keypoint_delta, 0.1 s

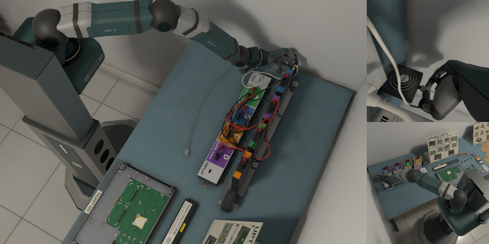R 322 1347 872, 74 46 -50, 59 -7 81, 1, tips 18 35 106, 19 57 108, 7 45 65. Base. Camera 1431, -7 89 45, 100 7 0

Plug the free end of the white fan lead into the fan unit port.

R499501499504500504498501497t501505498i500494497m500500499 B500500500
